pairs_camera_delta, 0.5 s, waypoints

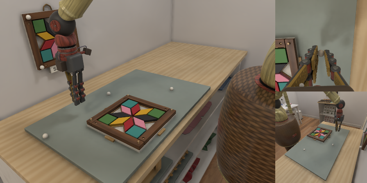R -234 25 793, 3 88 47, -80 -26 54, 16. Base. Camera 477, -4 -89 -46

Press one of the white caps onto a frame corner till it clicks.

position x=+63 y=+40 z=-62 rotation rx=-0.3 ry=+0.2 rz=-0.5 grip=-16 | base forward=+0 left=+0 turn_left=+0.0
